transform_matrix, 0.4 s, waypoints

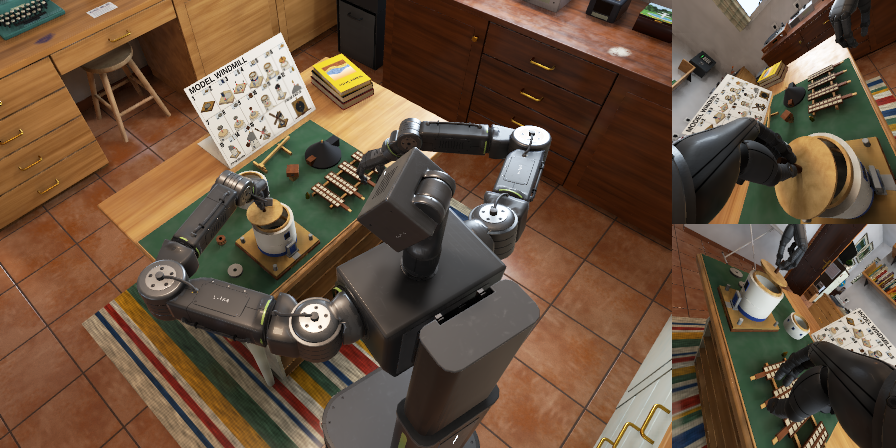R 501 -199 162, 0 0 -100, 65 76 0, 23, tips 12 21 105, 20 57 106, 5 58 106, -8 34 55, -18 33 49. L 555 122 204, 0 -1 -100, -75 66 0, 1, tips 13 -33 105, 20 -45 105, 5 -48 107, -8 -35 47, -18 -35 43. Base. Camera -295 353 1226, 53 -29 -80, -51 -86 -3
right matrix: -0.764 0.646 0.001 0.501 0.646 0.764 0.001 -0.199 0.000 0.001 -1.000 0.162; gripper: 0.023; thumb: 0.012 0.021 0.105; index: 0.020 0.057 0.106; middle: 0.005 0.058 0.106; ring: -0.008 0.034 0.055; little: -0.018 0.033 0.049
left matrix: -0.657 -0.754 -0.003 0.555 -0.754 0.657 -0.010 0.122 0.009 -0.005 -1.000 0.204; gripper: 0.001; thumb: 0.013 -0.033 0.105; index: 0.020 -0.045 0.105; middle: 0.005 -0.048 0.107; ring: -0.008 -0.035 0.047; little: -0.018 -0.035 0.043
base: 0.000 0.000 0.000

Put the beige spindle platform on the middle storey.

right matrix: -0.764 0.645 0.001 0.501 0.645 0.764 0.000 -0.199 0.000 0.001 -1.000 0.162; thumb: 0.012 0.022 0.105; little: -0.018 0.033 0.050
left matrix: -0.696 -0.718 0.011 0.548 -0.718 0.696 -0.003 0.104 -0.005 -0.009 -1.000 0.191; gripper: 0.000; thumb: 0.012 -0.041 0.102; index: 0.019 -0.043 0.104; middle: 0.005 -0.041 0.104; ring: -0.008 -0.035 0.048; little: -0.017 -0.035 0.044
